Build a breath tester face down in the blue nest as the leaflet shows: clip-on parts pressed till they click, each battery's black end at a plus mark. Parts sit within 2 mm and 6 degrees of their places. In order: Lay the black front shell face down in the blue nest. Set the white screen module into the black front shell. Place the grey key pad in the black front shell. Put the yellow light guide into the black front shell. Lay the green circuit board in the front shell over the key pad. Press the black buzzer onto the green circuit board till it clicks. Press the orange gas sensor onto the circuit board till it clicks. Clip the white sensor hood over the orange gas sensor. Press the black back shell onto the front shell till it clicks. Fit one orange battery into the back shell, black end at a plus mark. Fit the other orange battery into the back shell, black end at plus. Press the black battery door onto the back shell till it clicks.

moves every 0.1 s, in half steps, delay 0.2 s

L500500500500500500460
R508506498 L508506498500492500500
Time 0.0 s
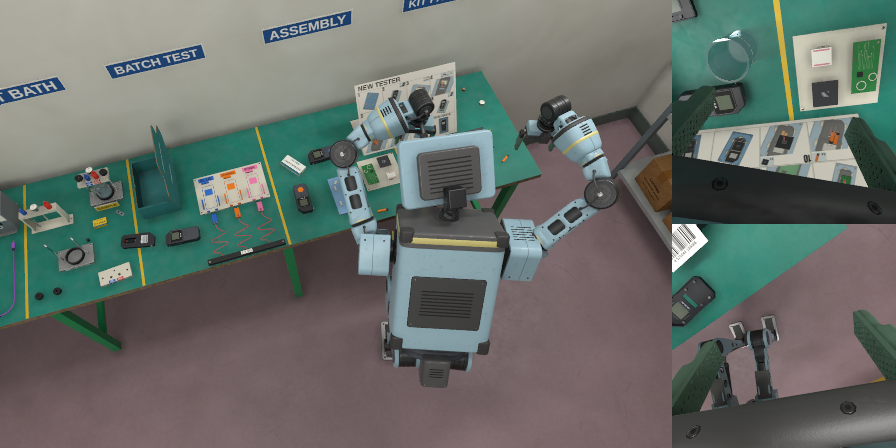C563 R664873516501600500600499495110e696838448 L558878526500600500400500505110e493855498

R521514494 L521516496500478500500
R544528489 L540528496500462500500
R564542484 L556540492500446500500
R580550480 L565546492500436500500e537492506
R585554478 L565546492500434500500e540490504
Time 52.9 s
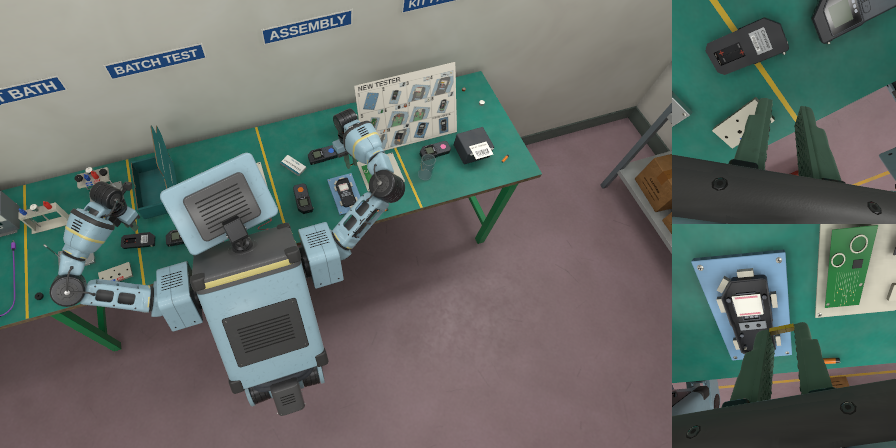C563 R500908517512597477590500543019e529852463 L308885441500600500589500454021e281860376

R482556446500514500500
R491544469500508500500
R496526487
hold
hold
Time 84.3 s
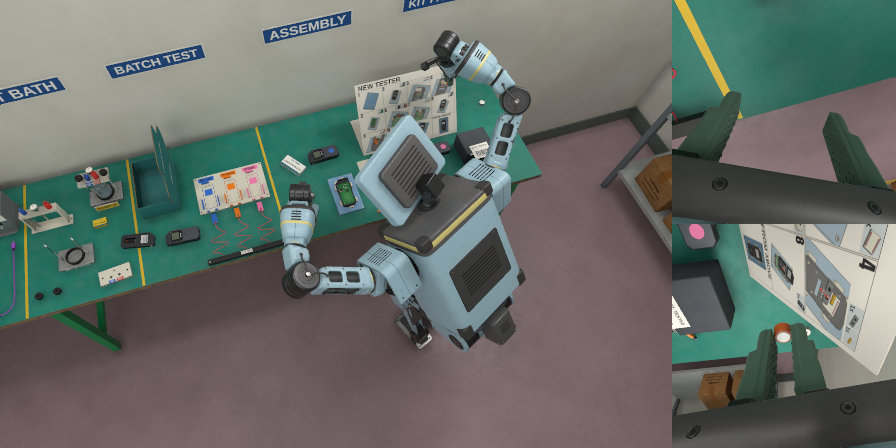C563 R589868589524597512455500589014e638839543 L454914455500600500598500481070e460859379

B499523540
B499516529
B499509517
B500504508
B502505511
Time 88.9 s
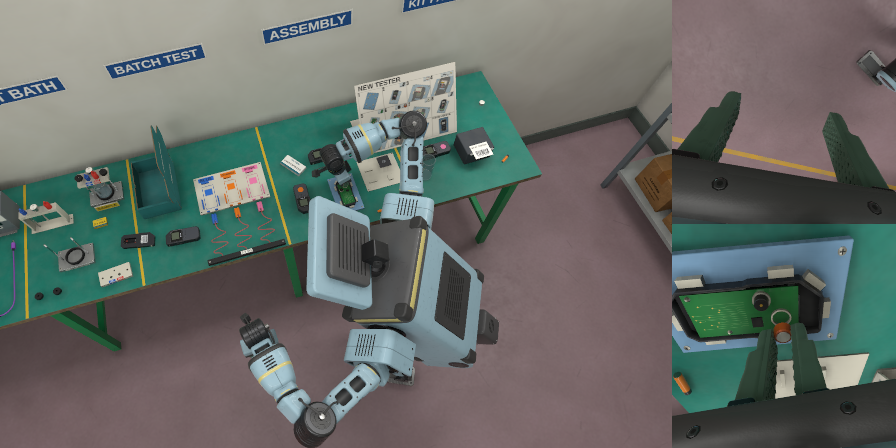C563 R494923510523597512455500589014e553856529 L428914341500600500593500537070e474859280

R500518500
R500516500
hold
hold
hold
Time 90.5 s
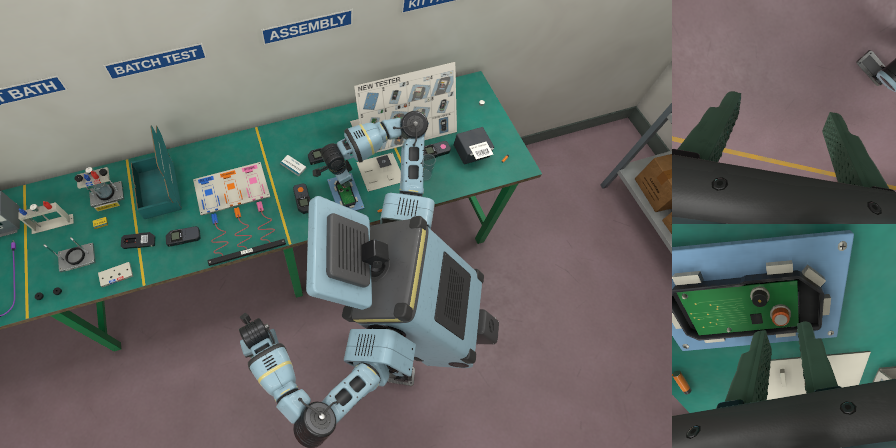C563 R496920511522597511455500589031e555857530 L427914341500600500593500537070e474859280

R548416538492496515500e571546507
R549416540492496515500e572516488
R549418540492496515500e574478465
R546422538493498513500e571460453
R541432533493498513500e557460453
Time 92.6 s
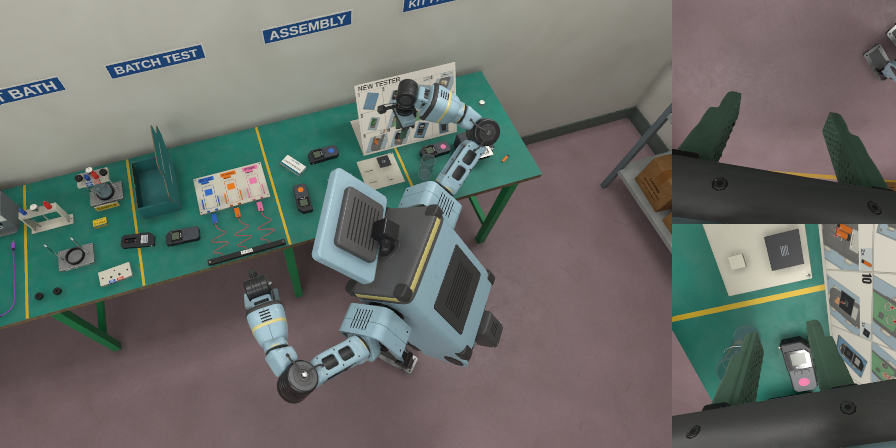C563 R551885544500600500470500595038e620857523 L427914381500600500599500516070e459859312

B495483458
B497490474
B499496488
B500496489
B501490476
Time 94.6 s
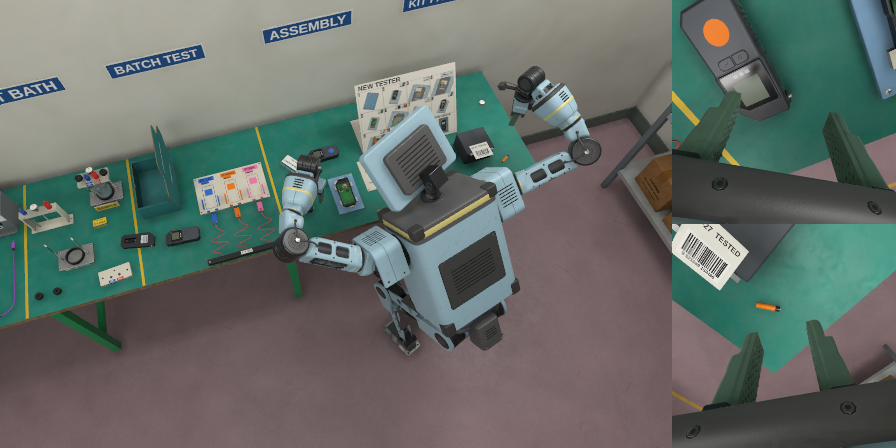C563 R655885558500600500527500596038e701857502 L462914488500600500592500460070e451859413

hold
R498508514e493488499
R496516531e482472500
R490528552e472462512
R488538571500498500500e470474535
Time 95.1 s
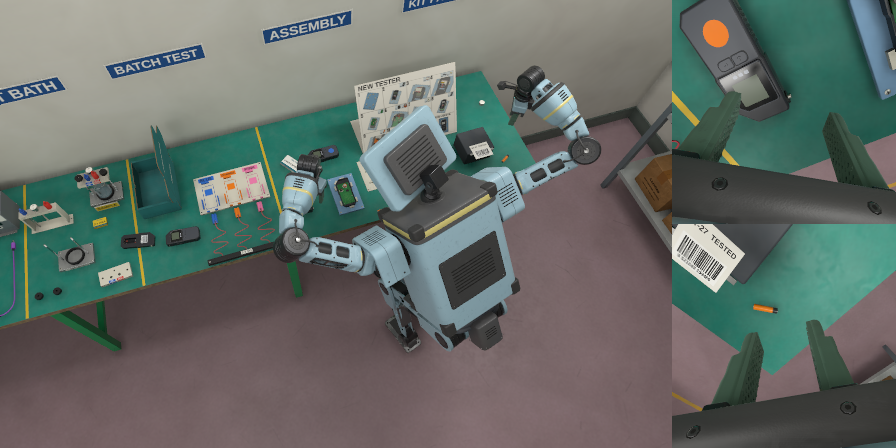C563 R655886560500600500527500596038e701856502 L462914489500600500592500460070e451859413

R487546582e475494557
R486548588502498499500e476508568
R487548589e474510569
R486550588503498501500e469510567
R484550589e468518570
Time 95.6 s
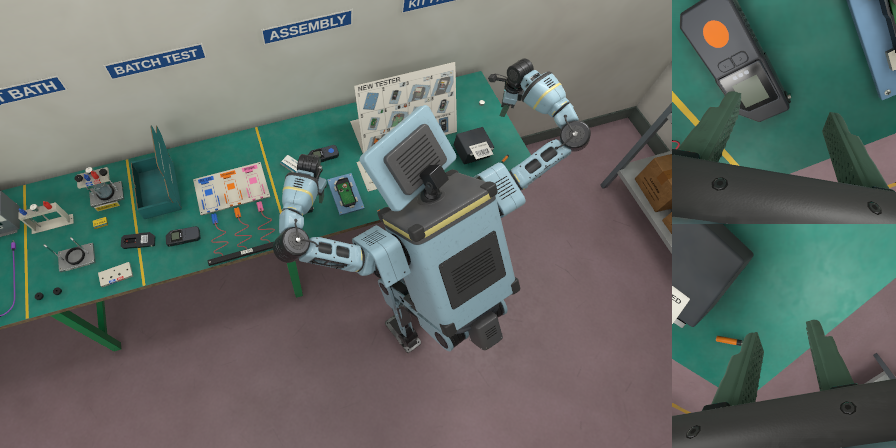C563 R652897580501600499525501597038e693851514 L462914489500600500592500460070e451859413

R485548590e462520571
R487548589500498500500
R486548588
R485550586503498501500
R484552580
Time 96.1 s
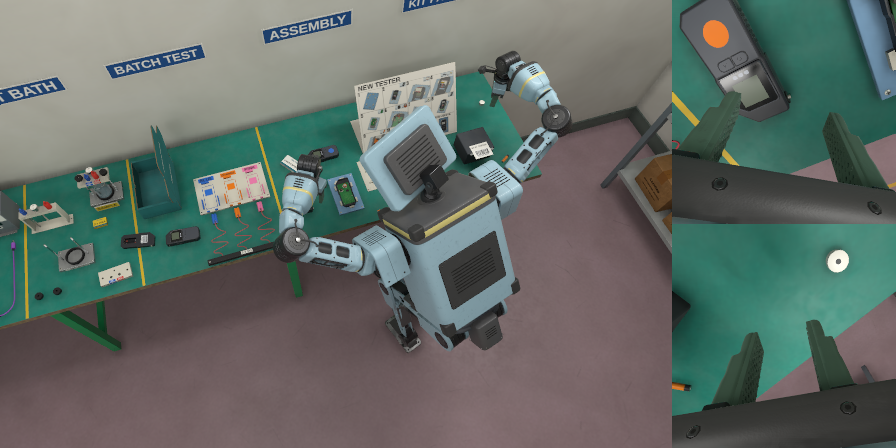C563 R648910604501600499524501597038e683855533 L462914489500600500592500460070e451859413

R488548562503498501500
R493538539
R496520518
R498506505
hold
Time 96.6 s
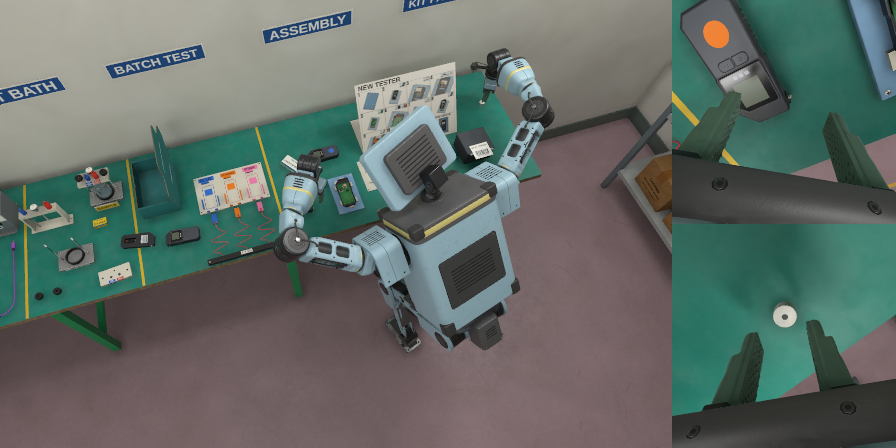C563 R646923620500600499523500597038e670860547 L462914489500600500592500460070e451859413

hold
R499514498
R499530498
R500536500
R500532500
R500528500
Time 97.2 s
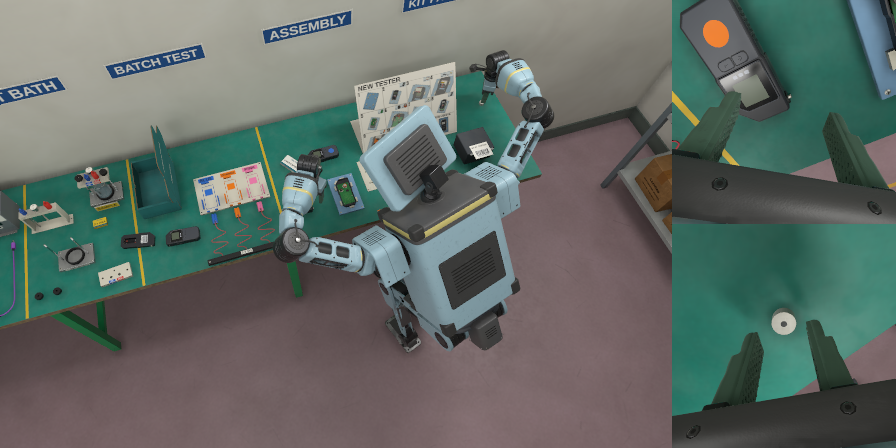C563 R645926620500600500523500597038e671861547 L462914489500600500592500460070e451859413

R500522500
R500512500
hold
R500500500
R500500500500500500481
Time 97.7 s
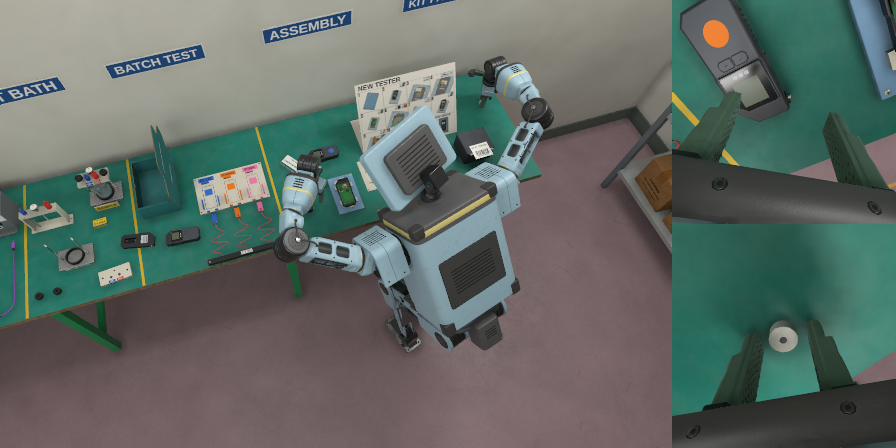C563 R646932620500600500523500597038e671864548 L462914489500600500592500460070e451859413

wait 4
R500500500500500500495
hold
hold
R497480499e496488496
R496458496e494478492
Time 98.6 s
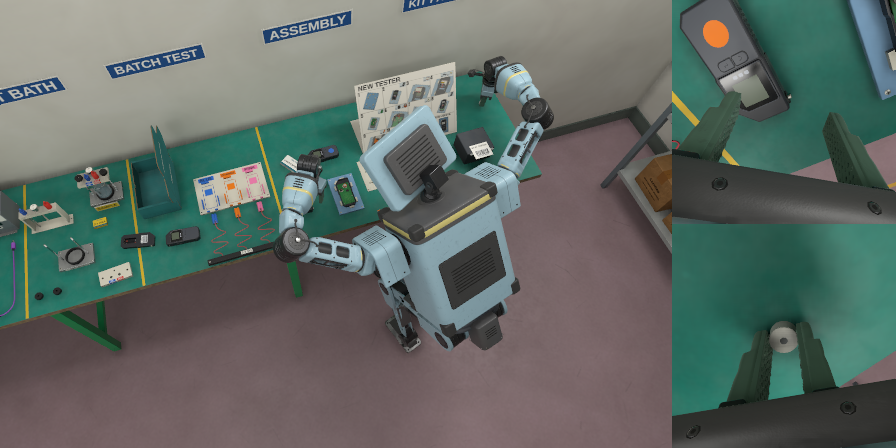C563 R646932620500600500523500597022e671864548 L462914489500600500592500460070e451859413

R487434487e495468485
R479420479
R472410476
R471408470
R468420453
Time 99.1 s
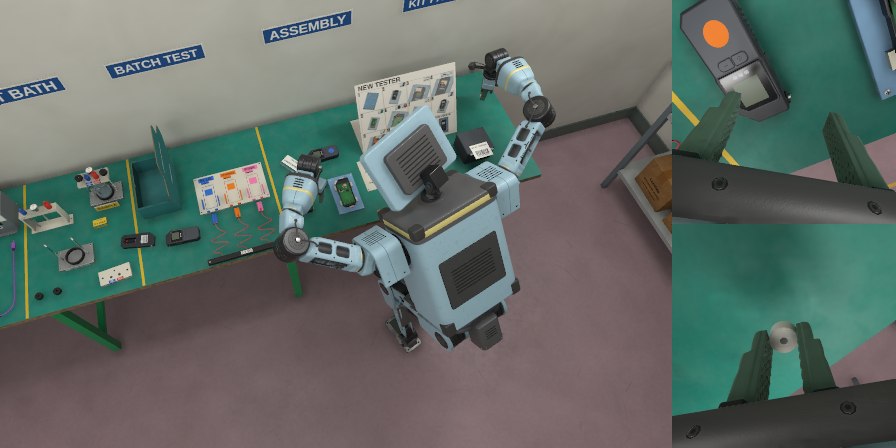C563 R642917617500600500523500597022e670858545 L462914489500600500592500460070e451859413

R462438438
R457466423e518470460
R453488414e522476460
R445498416e517480467
R436500422e504478476
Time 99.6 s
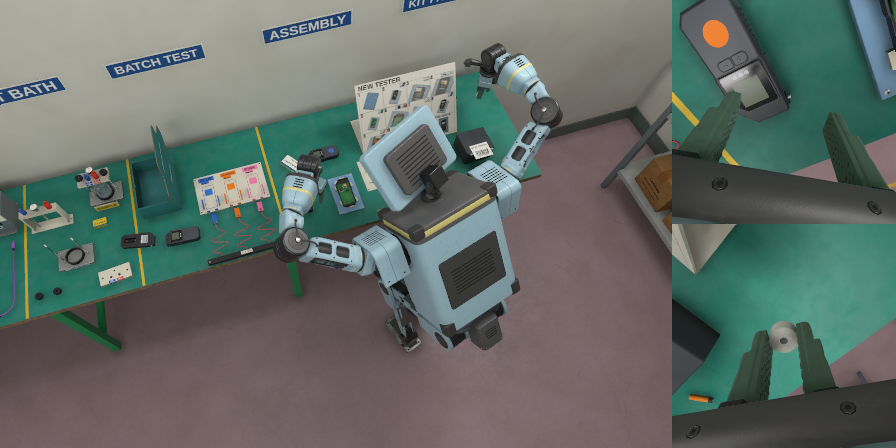C563 R632901601500600501523499597022e672848537 L462914489500600500592500460070e451859413

R428502428e487476484
R420502435e481484498
R413502443e473492513
R410502449e468500525
R411502455e463506534
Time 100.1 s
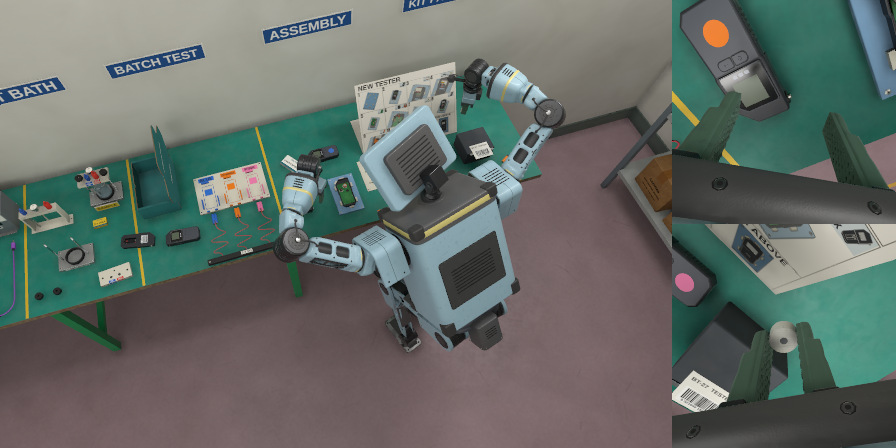C563 R613901581500600501523499597022e672843531 L462914489500600500592500460070e451859413

R418500461498500501500e461506533
R439500472e468506525
R462500483e479504515
R483500493
hold
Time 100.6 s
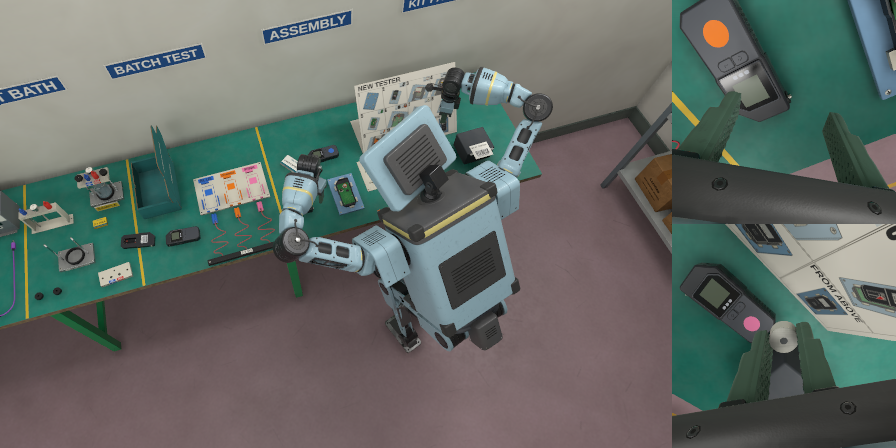C563 R592901571501600500523500597022e662843538 L462914489500600500592500460070e451859413

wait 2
R500500500 B500501500
B500504499
B501509497
B502514496
B502518495
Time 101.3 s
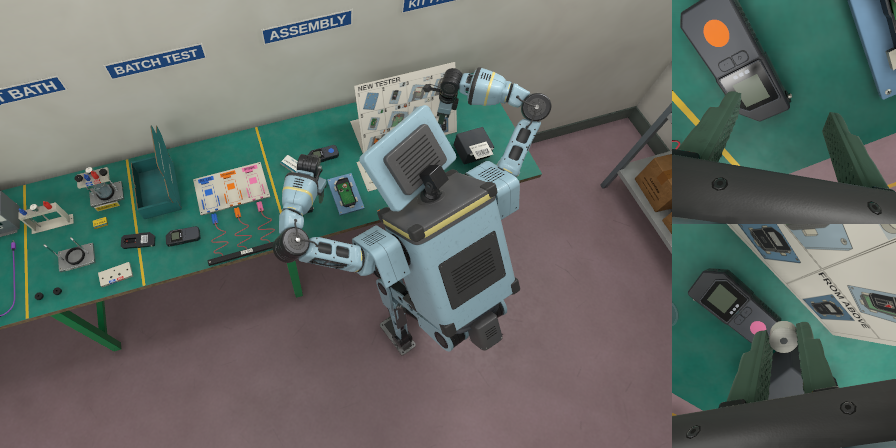C563 R591901571500600500523500597022e661843538 L462914489500600500592500460070e450859412

B502522494
B503526492
B504529491
B504532491
B504534491
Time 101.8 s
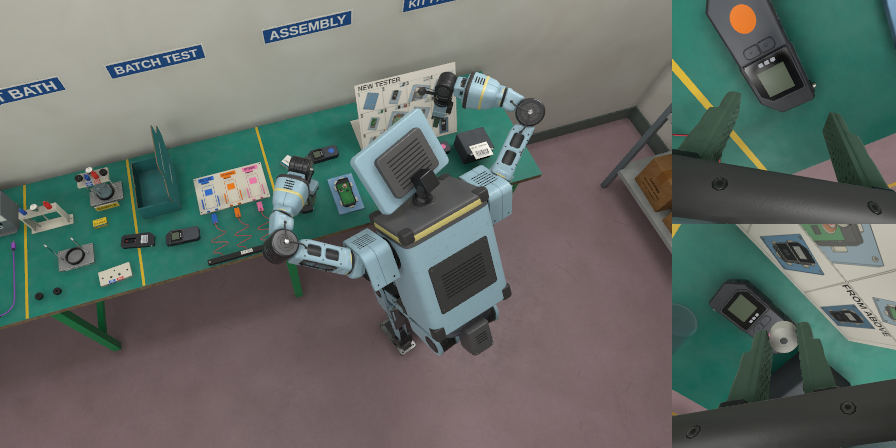C563 R584901566500600500525500597022e653843532 L454914487500600500591500458070e441859411

B504536490
B504537489
B504537489
B505537489
B505536489
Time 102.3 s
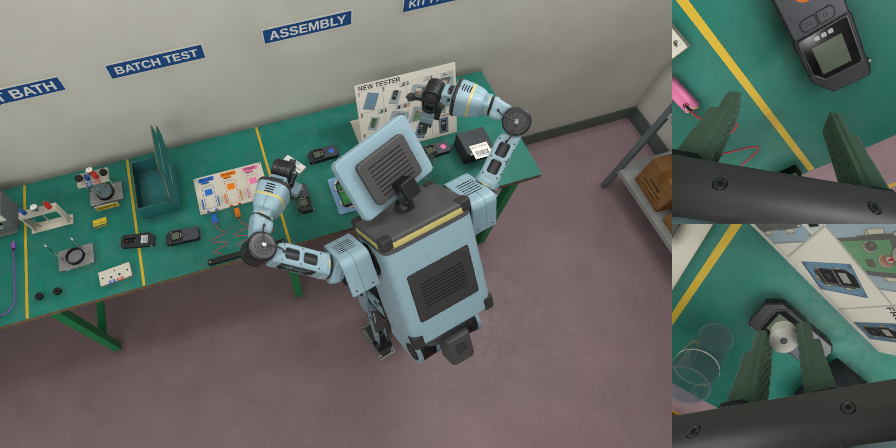C563 R572901558500600500529500596022e640843522 L439914484500600500589500455070e423859408

B504535489
B504534490
B503532491
B503528492
B503525493
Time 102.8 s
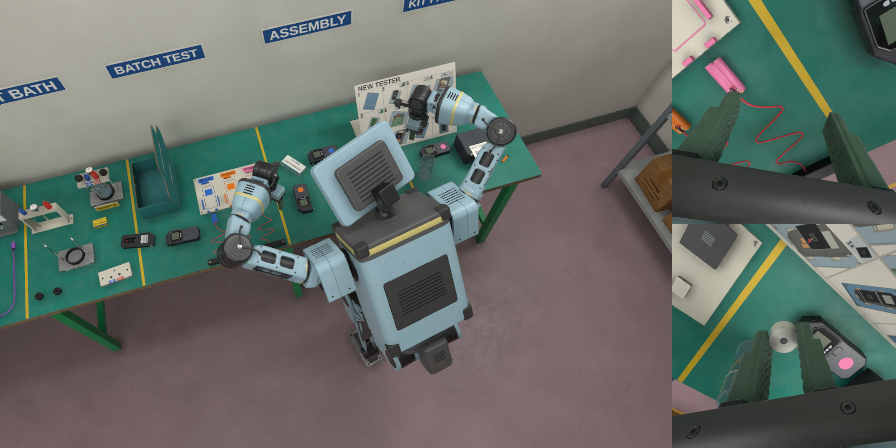C563 R560901550500600500533500595022e626843511 L423914481500600500587500451070e405859407

B503521494
B502517495
B501513496
B501509497
hold
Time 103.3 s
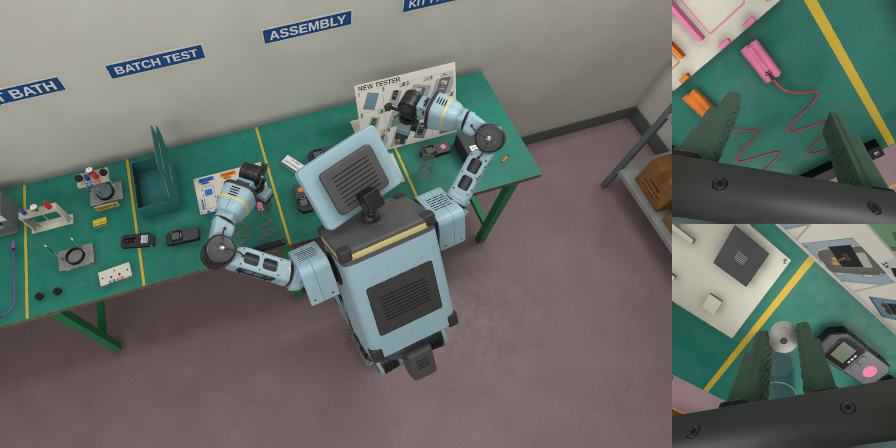C563 R551901546500600500535500594022e617843505 L413914480500600500586500449070e392859406

B500502499
B500505499
B500510497
B500515495
B499520494
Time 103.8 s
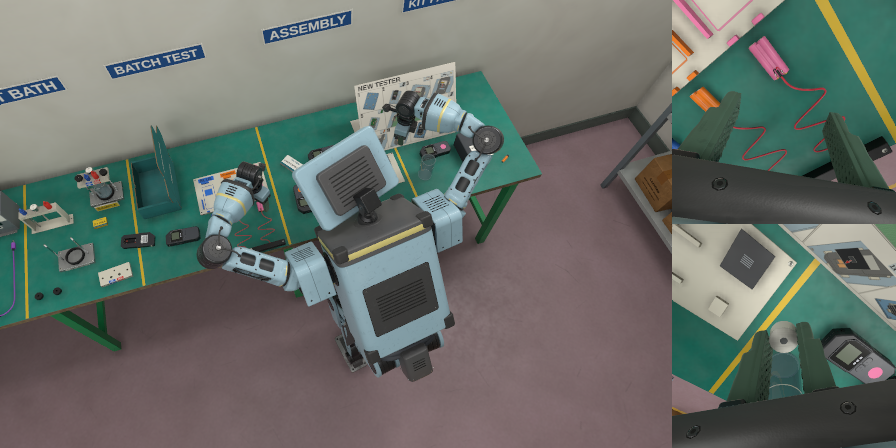C563 R550901544500600500536500593022e614843503 L411914480500600500586500448070e389859406

B499524493
B500527492
B500530491
B500533491
B499535490
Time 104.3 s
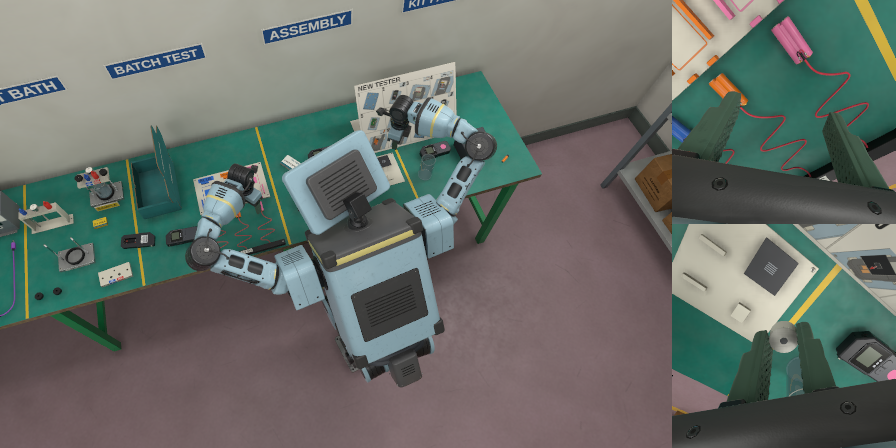C563 R543901539500600500538500593022e607843496 L402914478500600500584500446070e380859405

B499536489
B500537489
B500537489
B500537489
B499537489
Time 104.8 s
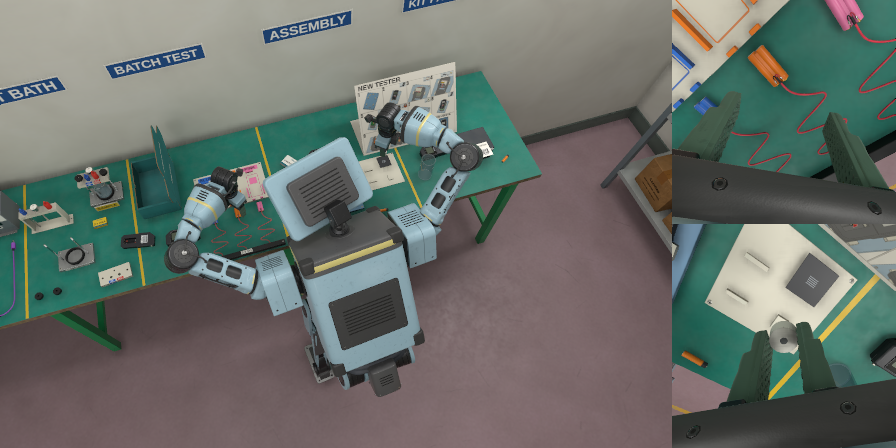C563 R531901530500600500541500591022e593843485 L388914475500600500582500443070e363859402

B499535489
B500533490
B500531491
B500528491
B499524492
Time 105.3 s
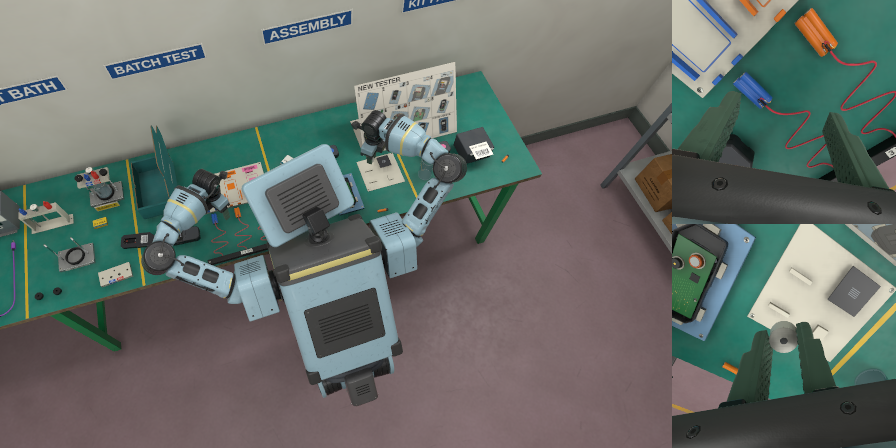C563 R518901522500600500545500589022e579843474 L373914472500600500580500440070e345859401

B499520494
B500517495
B500512496
B500508498
hold
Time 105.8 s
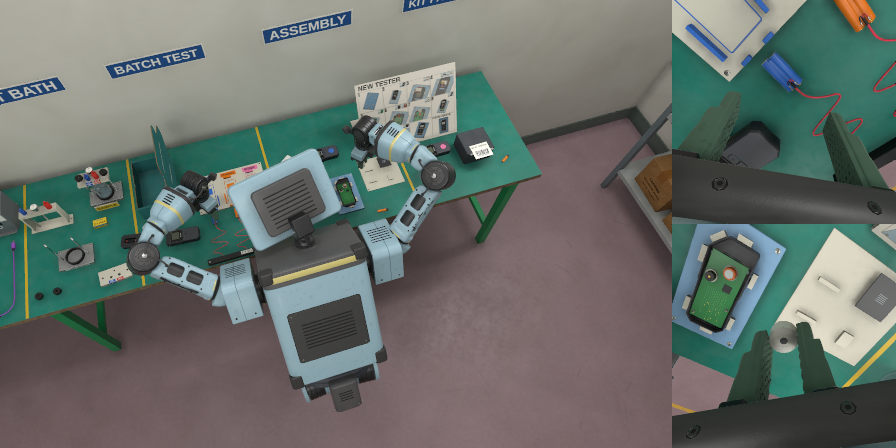C563 R510901517500600500548500588022e569843467 L364914471500600500578500437070e334859401

hold
hold
hold
hold
R487514493500480500500 L481500480500506500500
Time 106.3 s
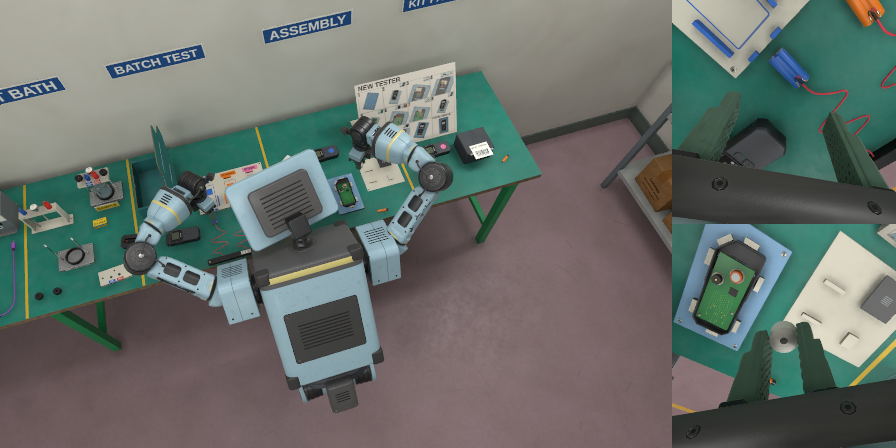C563 R509901516500600500548500588022e568843467 L363914471500600500578500437070e332859400

R474530488500460500500 L464500460500514500500
R463540485500446500500 L445500438500522500500
R460546482500438500500 L431498425500526500500
R459550480500436500500 L423498422500528500500
R460552482500438500500 L418500425498528501500
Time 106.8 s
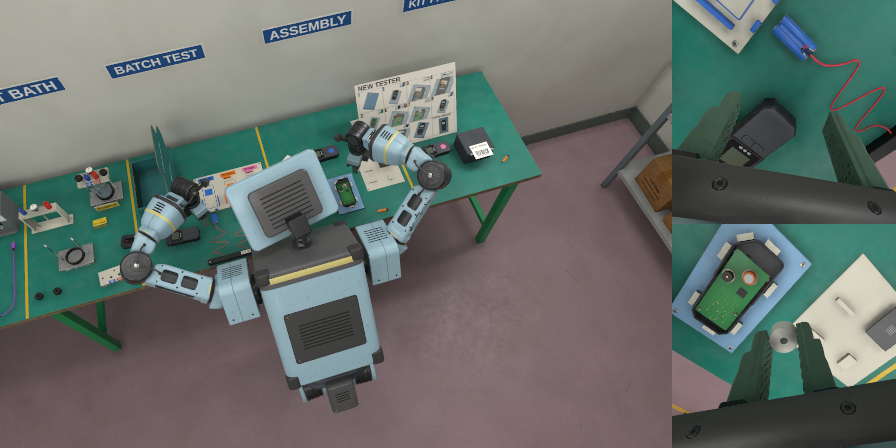C563 R504906514500600500524500597022e567845470 L355914463500600500571500430070e328864391

R466550486500448500500 L411500437498530501500
R477544489500462500500 L402500453498532501500
R488528495500480500500 L395500474498532501500
L390500495498532501500
L389498515496530502500
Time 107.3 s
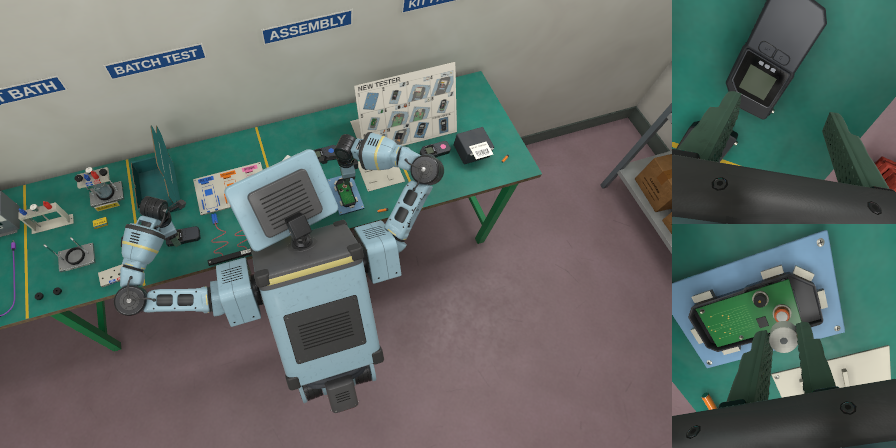C563 R494919510500600500473500596022e562849477 L332914446501600501549501413070e323882373

L393500527496528502500e500476536
L394510530499528503500e501476542
L399524526501528502500
L424532513501520502500
L453536504499512503500
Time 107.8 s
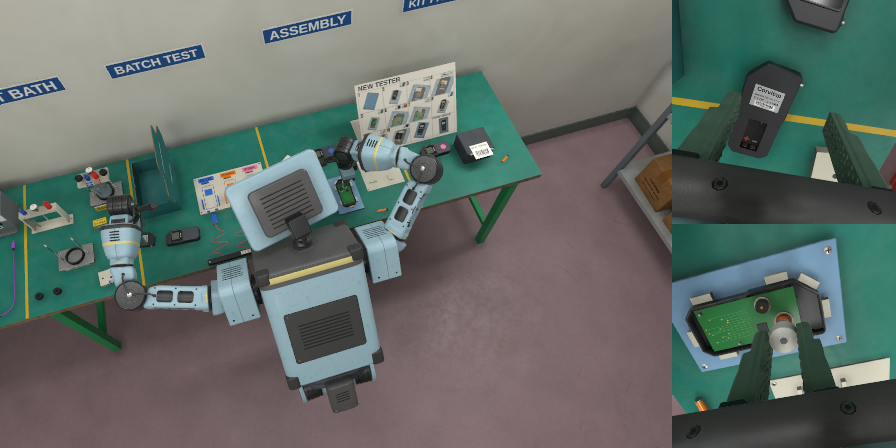C563 R494921510500600500471500596022e562849477 L304915449501600500524499403070e322880378

L478524500499506503500
hold
L498500501
hold
R500502500
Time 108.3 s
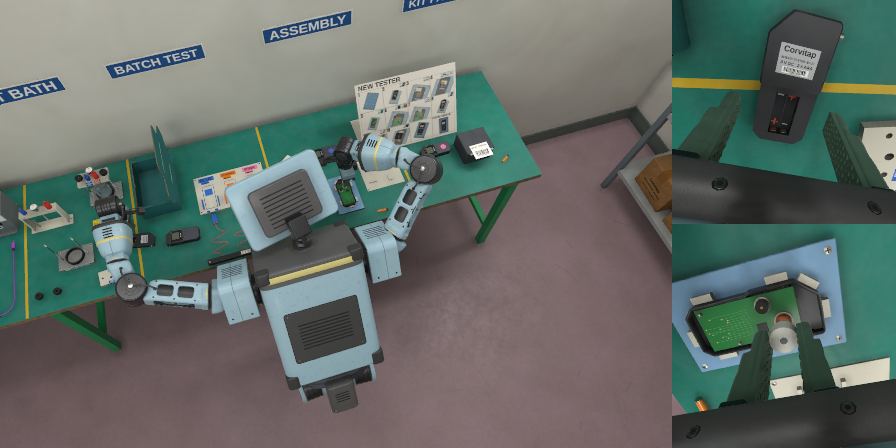C563 R494921510500600500471500596022e562849477 L292921451500600500513500401070e322879382

R500516500
R500528500
R500530500
R499526498
R500522500
R500516500
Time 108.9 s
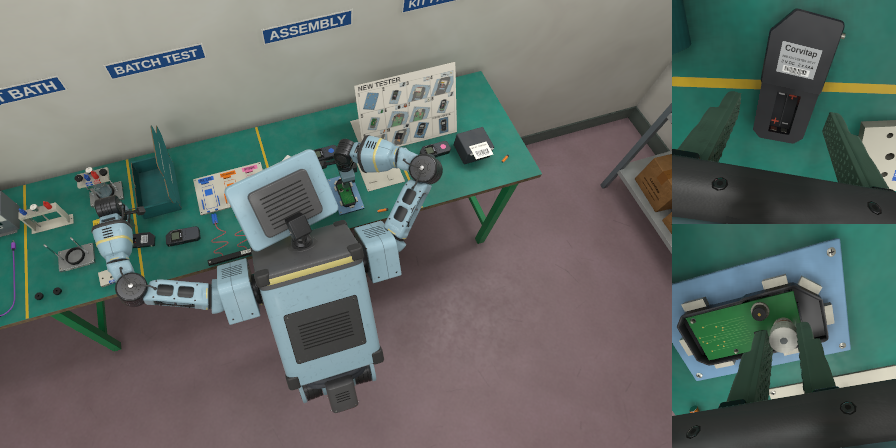C563 R494925510500600500471500596022e562850479 L292921451500600500513500401070e322879382

R501514502
R500514500498500501500
R500512500
hold
hold
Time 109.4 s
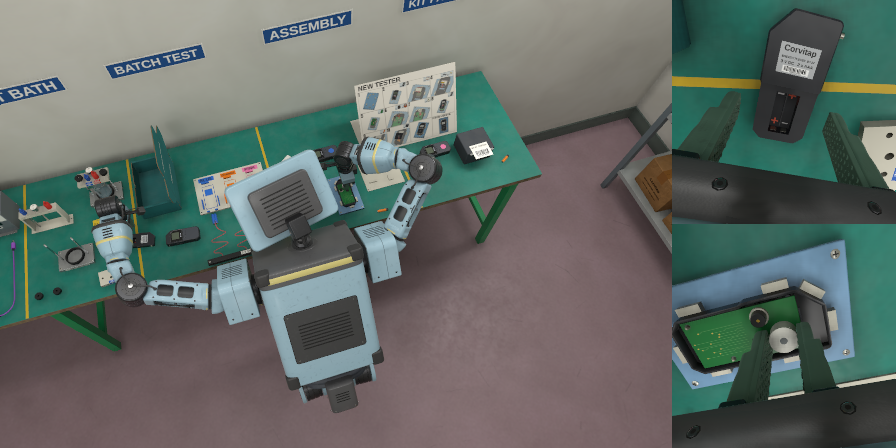C563 R494927509500600500471500596022e562851479 L292921451500600500513500401070e322879382

R500506500
R500500500
R500498500
R500498500500500500510
R500500500500500500506
hold
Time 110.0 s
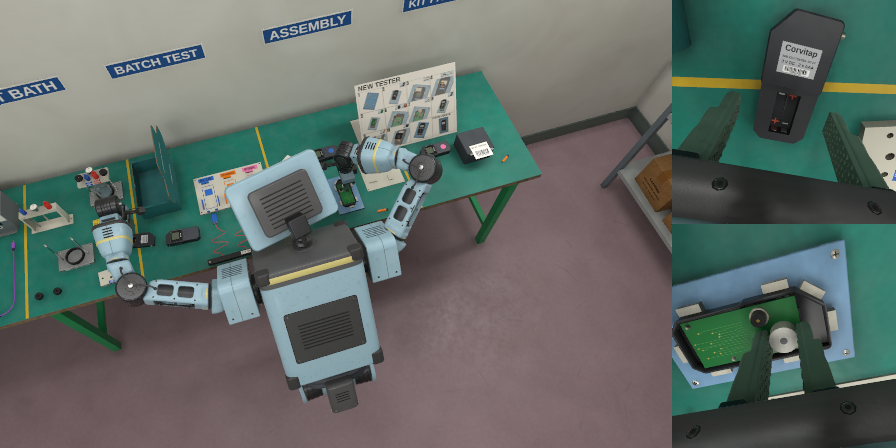C563 R494927509500600500471500596022e562851479 L292921451500600500513500401070e322879382

hold
R500496500 L500502500
R502478499 L500516496
R510460497500500500531 L499532494
R537452488 L497536495
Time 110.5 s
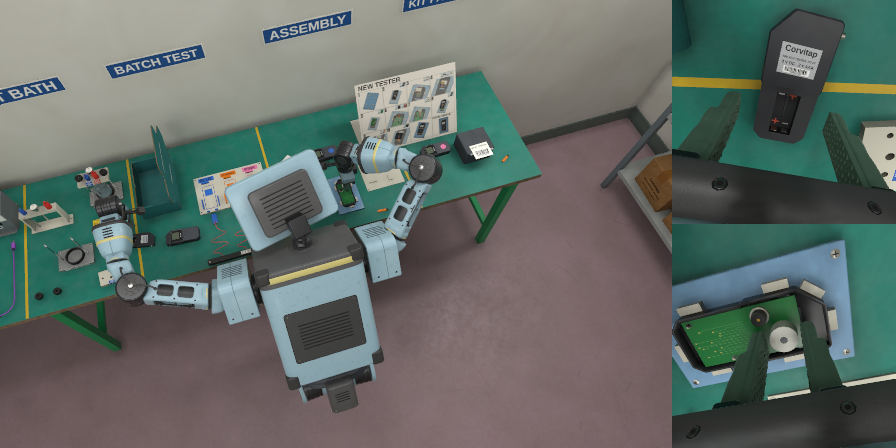C563 R494926509500600500471500596028e562851479 L292922451500600500513500401070e322879382

R567454478 L498532496
R589468471 L502526499502502499500
R597482467 L502522499
R597490467 L500514500500500500500
R588492470 L500504500500500500477
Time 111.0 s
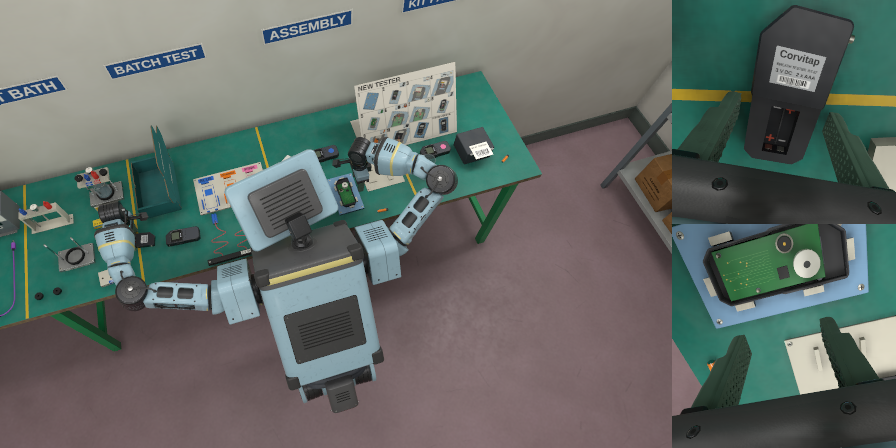C563 R509916504500600500471500596059e575853470 L292930450500600500512500401070e322883380

R564494479 L500500500500500500500
R538496487
R517498494
hold
hold
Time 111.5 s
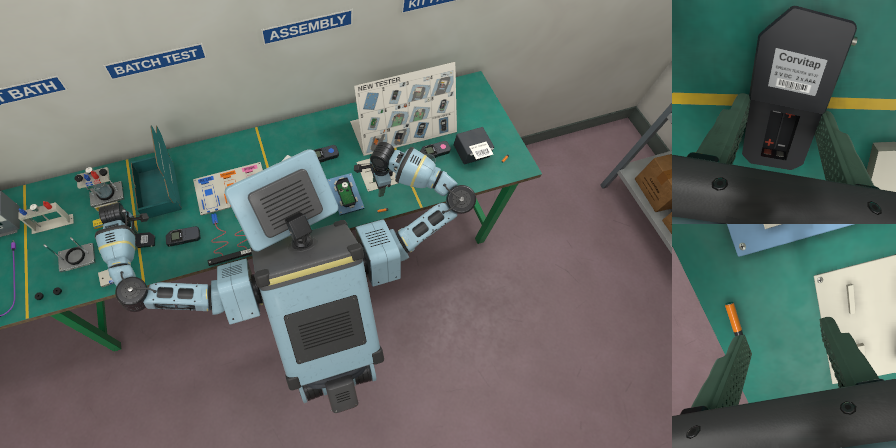C563 R526914498500600500471500596059e592867459 L292931450500600500512500401054e322883379

L500500500500500500490
hold
hold
L501482502500498500500
L506460504500494500500
L522436504500488500500
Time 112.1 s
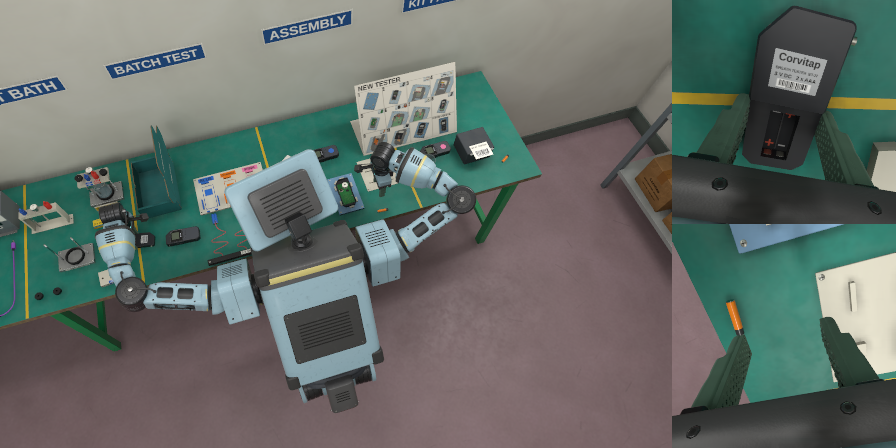C563 R527914498500600500471500596059e592867459 L292931450500600500513500401054e322883379

L539426503500478500500
L564438497501464502500
L584460489500454500500
L596482481500448500500
L600494477502444499500
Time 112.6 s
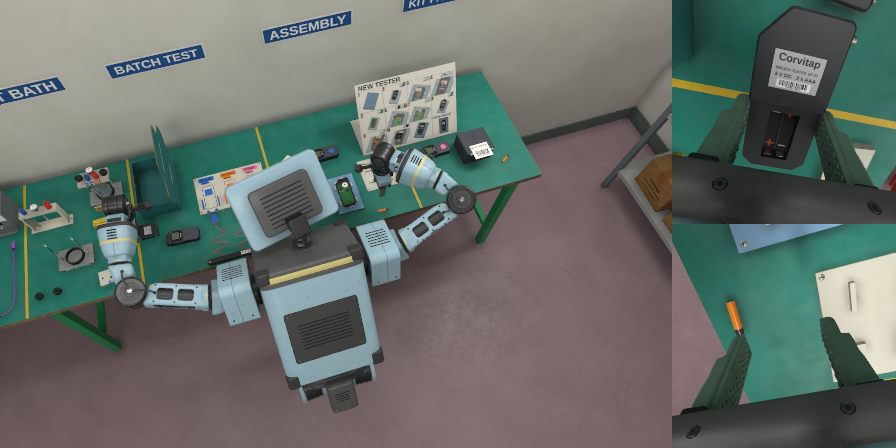C563 R527914498500600500471500596059e592867459 L303915450499600501534501406054e323879378

L603500478501444497500
L604502479501444497500
L604502488499442498500e499504498
L605502499501440497500e500490509
L603502513501440497500
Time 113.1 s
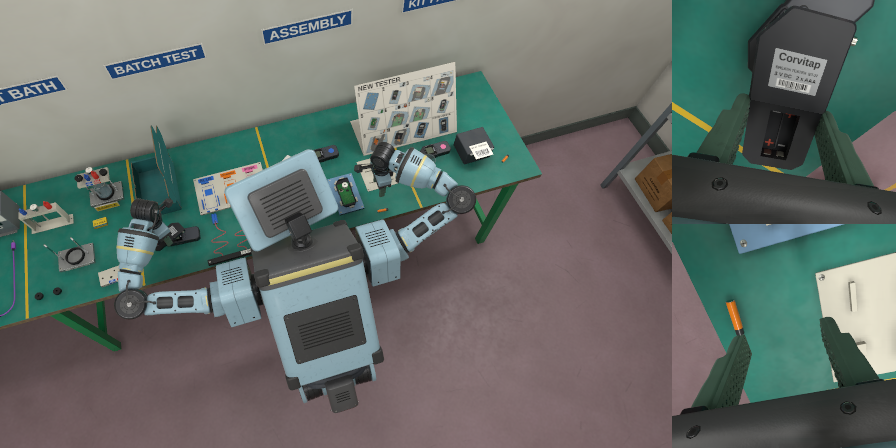C563 R527914498500600500471500596059e592867459 L330914444499600501576501435054e322883371

L602502525502440499500
L598502538500440500500
L594502549501440497500
L589502558501442497500
L585504563501444497500e537428582
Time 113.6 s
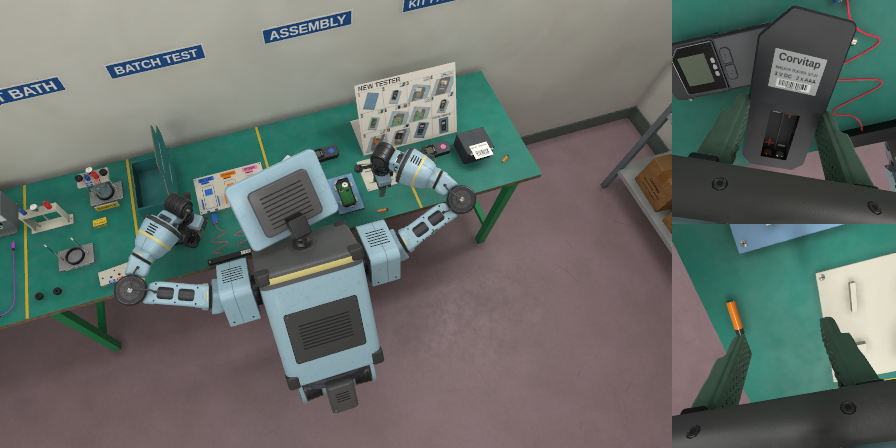C563 R527914498500600500471500596059e592867459 L356914450499600500599501486054e324872379

L583502568502444499500e543436586
L583502568502444499500e549440585
L576502563502448499500
L565502555502456499500
L545502536502470499500
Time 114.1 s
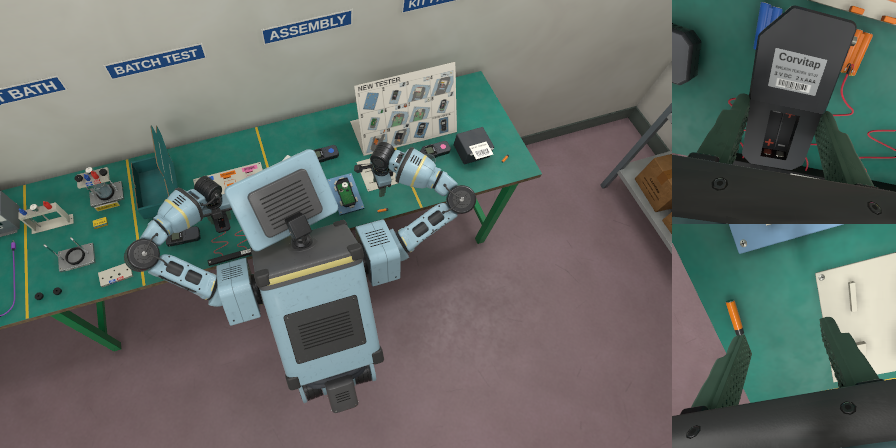C563 R527914498500600500471500596059e592867459 L379914466499600499593501538054e336853400

L525500519501484497500
L509500509
L502500504502498499500
hold
hold
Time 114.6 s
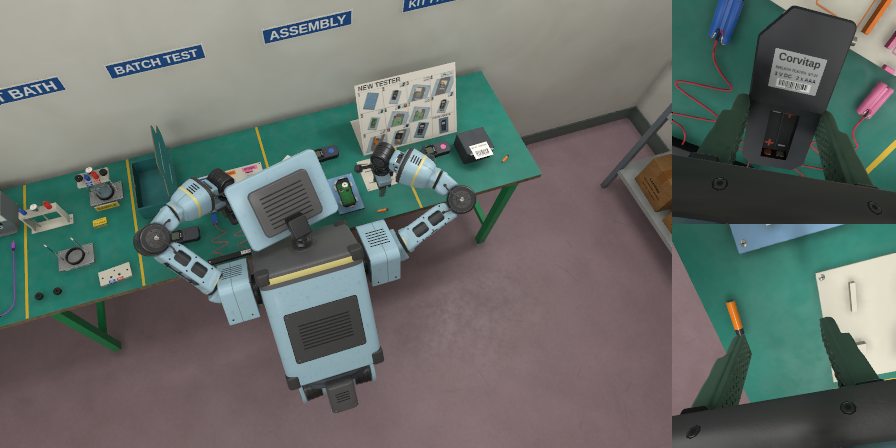C563 R526914498500600500471500596059e592867459 L387914473500600500584500555054e344846411

hold
B500498499
B500494497
B499490496
B499486494
B499483492
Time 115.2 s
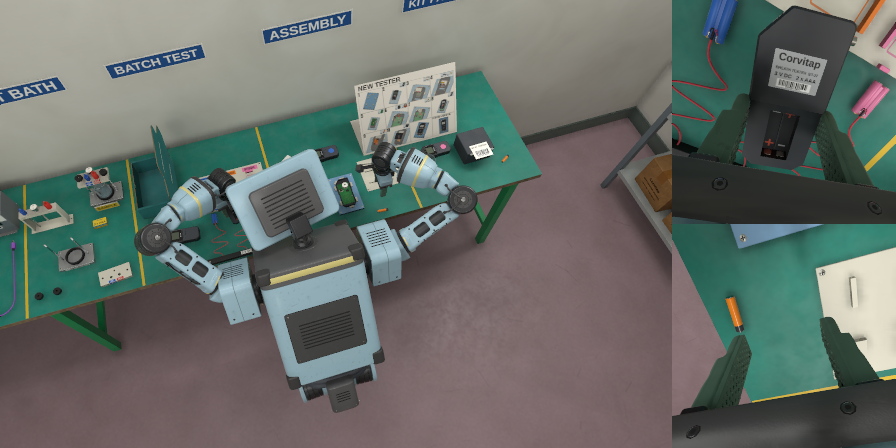C563 R528914498500600500471500596059e593867458 L389914474500600500584500555054e345846411

B499480490
B498476489
B498473488
B498470486
B498468485
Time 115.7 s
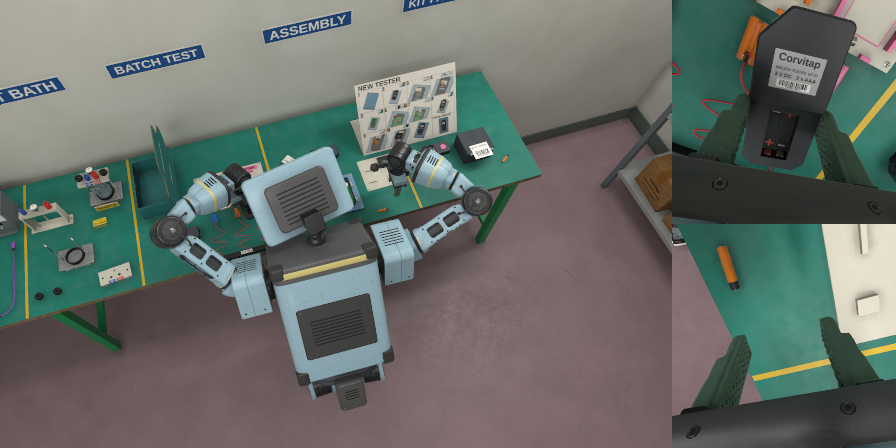C563 R543914499500600500475500597059e605867457 L403914479500600500586500552054e356846417

B497466484
B497464483
B497463483
B497462483
B497462482
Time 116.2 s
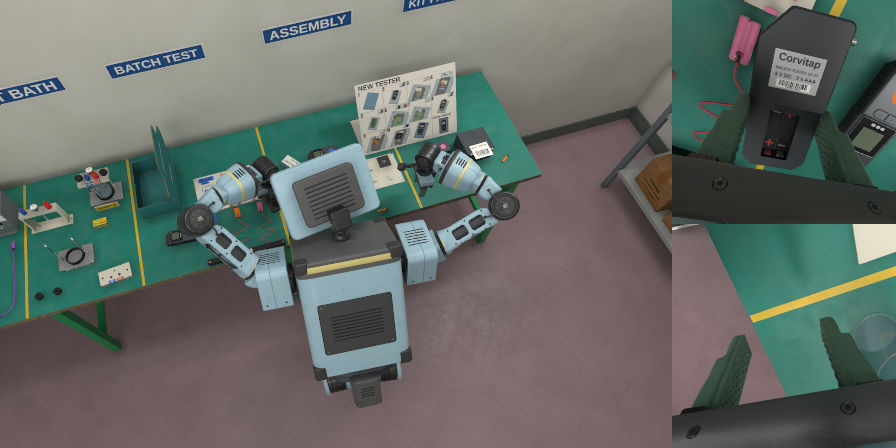C563 R568914498500600500481500598059e627867453 L427914487500600500589500547054e376846428

R500500500 B497462482
B497462482
B497462482
B498464483
B498466484
